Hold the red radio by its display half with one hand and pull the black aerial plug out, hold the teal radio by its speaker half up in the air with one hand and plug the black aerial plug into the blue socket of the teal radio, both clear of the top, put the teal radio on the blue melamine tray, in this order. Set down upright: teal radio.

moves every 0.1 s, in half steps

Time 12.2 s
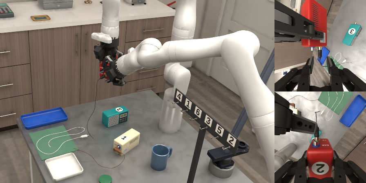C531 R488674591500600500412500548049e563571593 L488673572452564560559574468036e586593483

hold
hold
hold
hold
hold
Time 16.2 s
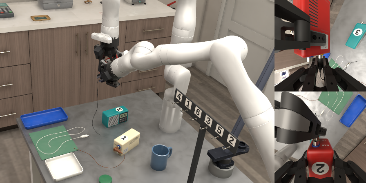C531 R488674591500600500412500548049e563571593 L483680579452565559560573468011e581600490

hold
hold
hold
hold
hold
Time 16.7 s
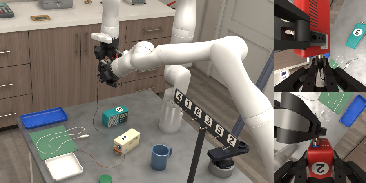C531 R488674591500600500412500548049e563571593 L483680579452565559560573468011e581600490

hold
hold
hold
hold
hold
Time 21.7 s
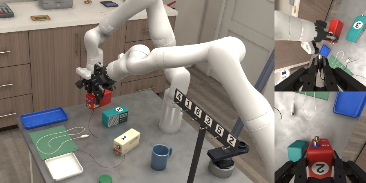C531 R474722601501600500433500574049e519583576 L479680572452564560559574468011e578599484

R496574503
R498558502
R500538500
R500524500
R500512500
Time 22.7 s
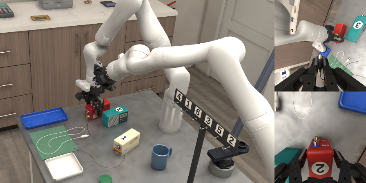C531 R473738601500600500433500574069e507591578 L479680572452564560559574468011e578599484

hold
hold
hold
hold
R500492500
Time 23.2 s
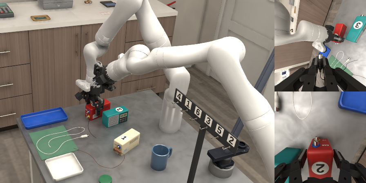C531 R474738601500600500433500574069e507591578 L479680572452564560559574468011e578599484

R500480500
R500462498
R502446498
R504436497
R513436494500502500500
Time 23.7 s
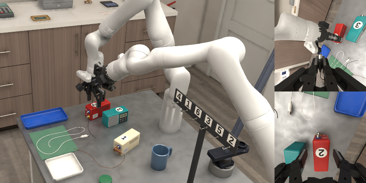C531 R474724601499600500433500574069e517585576 L479680572452564560559574468011e578599484

R530450483500506500500
R549468475500508498500
R564488466500510498500
R569502462502512500500
R560514467502510500500
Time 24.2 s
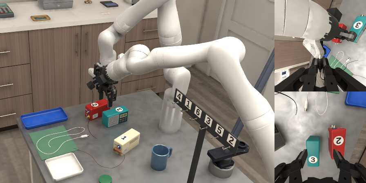C531 R490719592500600500440500580069e534578575 L479680572452564560559574468011e578599484

R543518477500506498500
R526516486500504498500
R511512494
R506508497
hold
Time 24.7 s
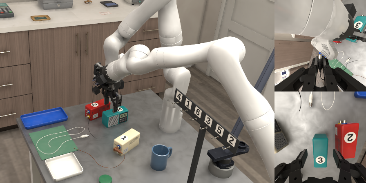C531 R495723590500600500442500582069e535577573 L479680572452564560559574468011e578599484

hold
hold
R498510500
R500522500
R502540500e456514502
R502554500
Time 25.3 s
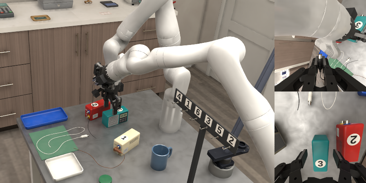C531 R494728590500600500442500582069e530579573 L479680572452564560559574468011e578599484

R504552499
R502542502
R500526502
R500514500
hold
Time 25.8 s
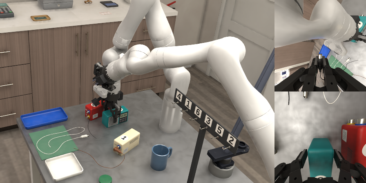C531 R495738590500600500442500582069e518584574 L479680572452564560559574468011e578599484

hold
hold
R500500500500500500460
R500500500500500500460
R500500500500500500460
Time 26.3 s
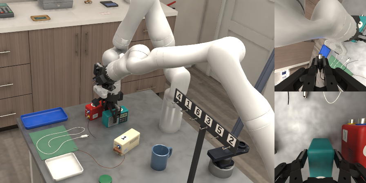C531 R495738590500600500442500582061e518584574 L479680572452564560559574468011e578599484

R500500500500500500460
R500500498500500500460
R502500498500500500490
R502500498500500500490
R500500500498500500490
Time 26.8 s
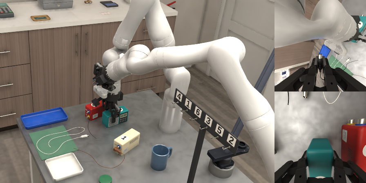C531 R495738590500600501442500582049e518584574 L479680572452564560559574468011e578599484

hold
R500500500500502500500
hold
hold
hold
R500494500
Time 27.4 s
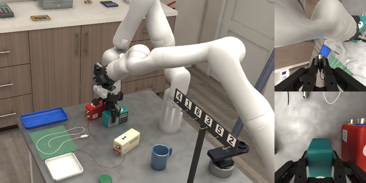C531 R495738590500600500443500582049e518584574 L479680572452564560559574468011e578599484

R500486500
R498464502
R499444504
R499420504500498500500
R501410506500494500500
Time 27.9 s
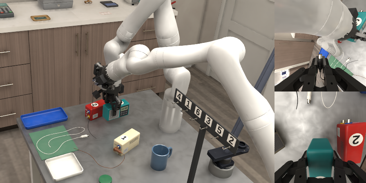C531 R495726590500600499442500582049e533578574 L479680572452564560559574468011e578599484

R499418508502486500500
R501434510502474498500
R501452510502458498500
R499468510502448500500
R499478508502446500500
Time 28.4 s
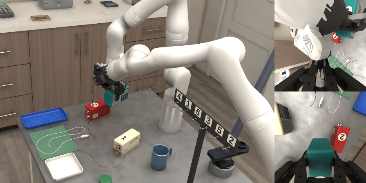C531 R495709593500600500420500560049e550573583 L479680572452564560559574468011e578599484

R499480508500446500500
R501482508500444498500
R501482508500444500500e512496527
R501484508502448500500e513496530
R499484508500450500500e514498524
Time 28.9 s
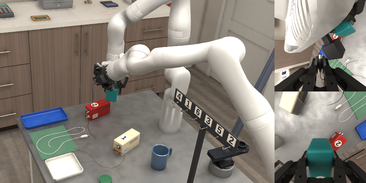C531 R496705595500600500401500515049e554572589 L479680572452564560559574468011e578599484

R501484508500450500500
R501484508500452500500
R499482506502454500500
R501484506502452500500
R501484506500452500500
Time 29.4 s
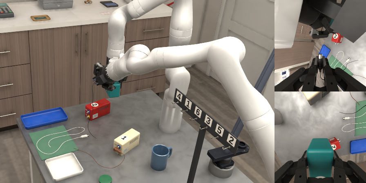C531 R496700597500600500407500463049e557571592 L479680572452564560559574468011e578599484

R501484508500452500500
R501484508500452500500
R501486508500454500500
R501484508502454500500
R499484506502452500500
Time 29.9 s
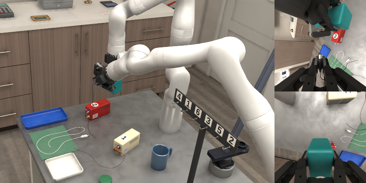C531 R496696599500600500434500425049e560571593 L479680572452564560559574468011e578599484

R499484506500452500500
R501484508500452500500
R501484508500452502500
R501484506500452500500
R501484506500452500500
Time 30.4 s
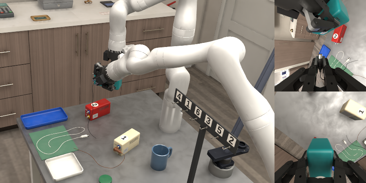C531 R496692601500600500476500403049e563571594 L479680572452564560559574468011e578599484

R501484508500452500500
R501486508500454502500
R499486506500454502500
R501484506500452500500
R501482508500452500500
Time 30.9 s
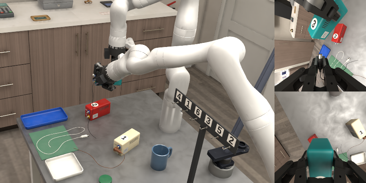C531 R497688602500600500523500403049e566571594 L479680572452564560559574468011e578599484

R501484508500452500500
R499484508500452500500
R501486508500452500500
R501484506500452500500
R501484506500452500500
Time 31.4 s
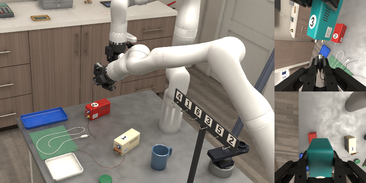C531 R497685604500600500562500421049e568571595 L479680572452564560559574468011e578599484

R499484504500454500500
R498486500500460500500
R495490497500468500500
R495494495500480500500
R497496496498492500500
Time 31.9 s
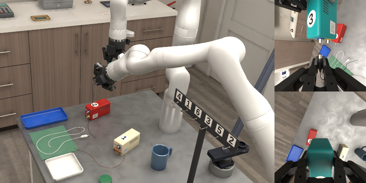C531 R496681605500600501587500451049e568571595 L479680572452564560559574468011e578599484

hold
R500498500
hold
hold
R500498500500498500500
hold
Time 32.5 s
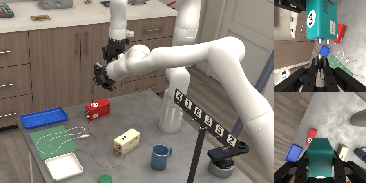C531 R496681604500600500588500452049e568571595 L479680572452564560559574468011e578599484

hold
L507498507
L514496514498498500500
L515496520
L511500519
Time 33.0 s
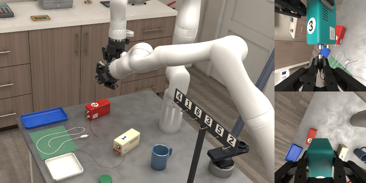C531 R496681604500600500588500452049e568571595 L481679575452565559559574468011e580599487

L504502514
L504502512
L503502508
L501502504
L501502504
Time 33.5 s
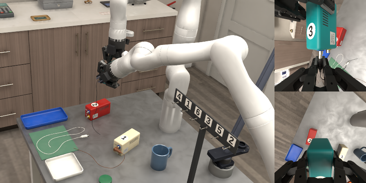C531 R496681604500600500588500452049e568571595 L482680577452565559560574468011e581599489

L501498504
L500498502
L502498502
L502500502
hold
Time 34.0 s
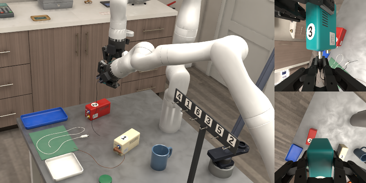C531 R496681605500600500588500452049e568571595 L482680578452565559559574468011e581599489

hold
L501500504
hold
L503500506
L505500509
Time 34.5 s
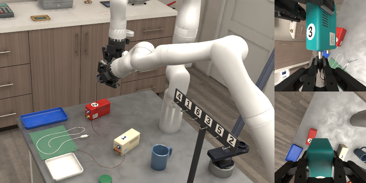C531 R496681605500600500588500452049e568571595 L482680578452565559560574468011e581599489

L506500511
L506500511
hold
hold
R497498492 L510500513502502498500
R497498490498498502500 L514500516502504498500
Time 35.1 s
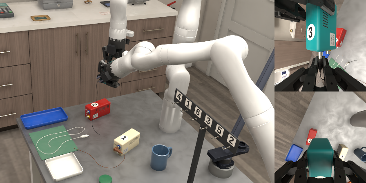C531 R496681605500600500588500452049e568571595 L482680578452565559560573468011e581599490

R494498489 L519498521
R494498489 L522498529502504500500
R492496487496500503500 L525498535
L530500536502506498500
R492496487 L534500539
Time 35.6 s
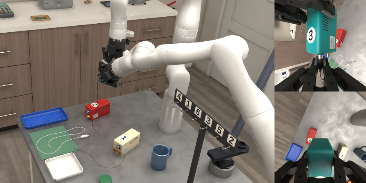C531 R496681604500600499588500452049e569571595 L483680579452565559560574468011e582599490

R490496485 L532502538
L532502538504506497500
R490496487 L530502538
R493496491 L522500529502506498500
R495498495498500500500 L513500518500504498500
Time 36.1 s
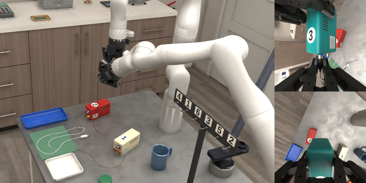C531 R496681604500600499588500452049e569571595 L483680579452565559560573468011e581599489

R498498498500500500500 L503502506500500500500
R501500504502500500500 L495502497500498502500
L493500495
R502498502
R502498500 L495500497
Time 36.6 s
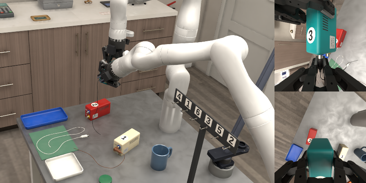C531 R496681604500600500588500452049e568571595 L483680579452565559559574468011e581600490

R500498500 L500500500500500500500
hold
hold
L500500500500500500536
hold
hold
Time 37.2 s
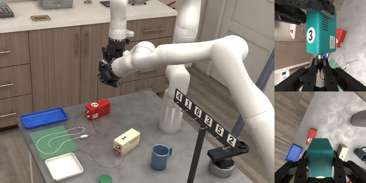C531 R496681604500600500588500452049e568571595 L483680579452565559559574468012e581599490

hold
hold
hold
L504496497
R500498498 L507488493
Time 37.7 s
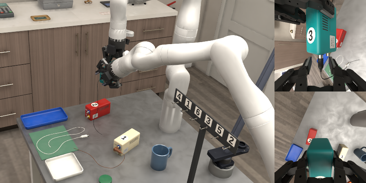C531 R496681604500600500588500452049e568571595 L483680579452565559560574468047e582599489

L514480484
L522470472
R496498499 L527458464
R488498498498504500500 L533448461
R471496496500508500500 L534446459
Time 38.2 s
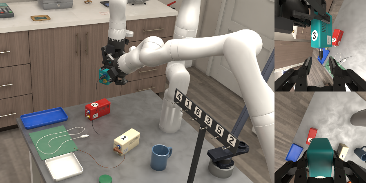C531 R495681604500600500588500452049e567571595 L489671572452564559559574468047e589591482

R453496495500510500500 L532442459
R432494488500514500500 L527448464
R415494486500520500500 L519466477
R403492484498522500500 L510484488
R399492485498524500500
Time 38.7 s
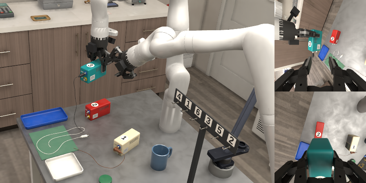C531 R475680601501600500578499438049e547573590 L496659563452565559559574468047e598584475

R399492485500524502500 L500498500
R396494483500524502500
R396494483498524502500
R399494485498524500500
R405500486500522502500 L500500500
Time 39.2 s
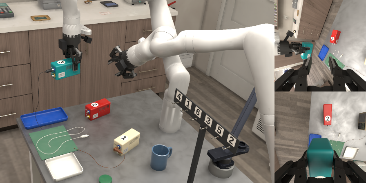C531 R449678597501600500563500422049e521581584 L496658563452565559559574468047e598584475

R415514486500520502500
R430532490500516502500
R448552493498510502500
R467572495498506502500
R481588497
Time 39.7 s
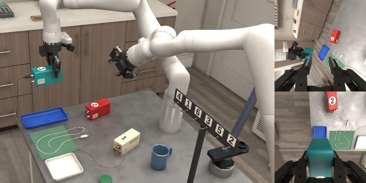C531 R429687594501600500550499414049e504592581 L496658563452565559559574468047e598583475

R492598499
R494600501
R496594499
R498586498
R498572500
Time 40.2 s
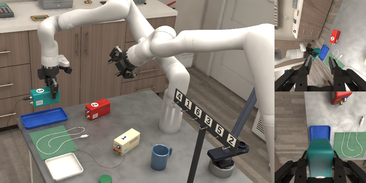C531 R427715593501600500550499413049e494600580 L496658563452565559560574468047e598583475

R500554500e480520491
R500536498e488514490
R500520498e493506497
R500508502e498502500
Re500500502
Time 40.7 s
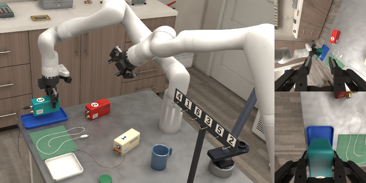C531 R426727593500600500550500413049e491604579 L496658563452565559560574468047e598584475

R500498500
hold
hold
hold
hold
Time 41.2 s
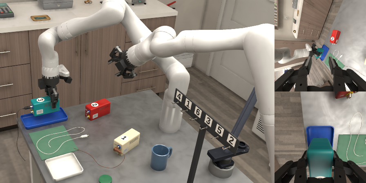C531 R426727593500600500550500413049e491604579 L496658563452565559560574468047e598584475

hold
hold
hold
hold
hold
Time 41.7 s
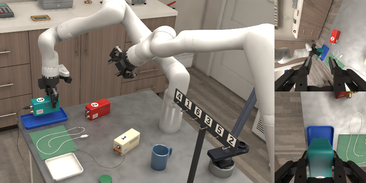C531 R426727593500600500550500413049e491604579 L496658563452565559560574468047e598584475

hold
hold
hold
hold
hold
